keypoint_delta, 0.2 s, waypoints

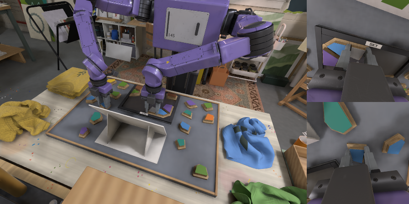R -217 515 547, 0 100 0, -88 0 47, 32. L 17 507 506, 0 100 0, -97 0 23, 36. Base. Camera 552, 3 67 74, 100 -4 0

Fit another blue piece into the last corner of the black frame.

R500489500496500502504500498 L500490500488500503511500497 B500500500
